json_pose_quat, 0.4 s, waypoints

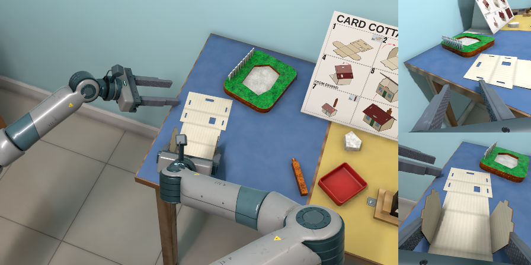R 675 -171 17, 76 14 -63, 18 -98 0, 118. L 826 -27 20, 59 -69 -41, -76 -65 0, 60. Base. Camera 42 -423 1094, 53 20 -82, 39 -92 3
{"right": {"position": [0.675, -0.171, 0.017], "rotation": [0.040, -0.899, -0.083, -0.427], "gripper": 0.118}, "left": {"position": [0.826, -0.027, 0.020], "rotation": [0.226, 0.763, -0.351, 0.494], "gripper": 0.060}, "base": [0.000, 0.000, 0.000]}

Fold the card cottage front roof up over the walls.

{"right": {"position": [0.675, -0.171, 0.037], "gripper": 0.106}, "left": {"position": [0.832, -0.040, 0.020], "rotation": [0.231, 0.759, -0.359, 0.491], "gripper": 0.000}}
